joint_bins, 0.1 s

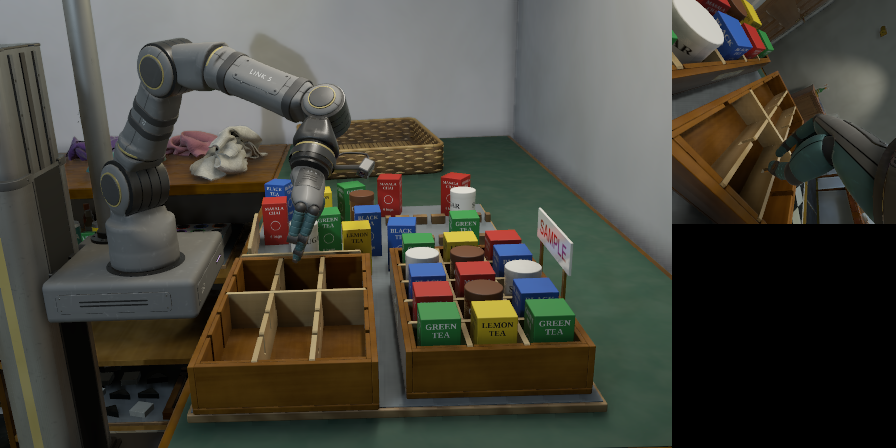R joints 40 27 8 81 -54 69 73, 395 -382 94, -28 -13 -95, -2 -99 14, 2, tips 13 28 104, 14 50 104, 5 37 62. Torso joints 380. Base. Camera 480 -1247 415, -3 95 -31, 100 2 -4

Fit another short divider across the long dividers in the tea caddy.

124 122 130 135 134 133 132 15 128 128 128 128 128 128 128 128 128 128 128 128 128
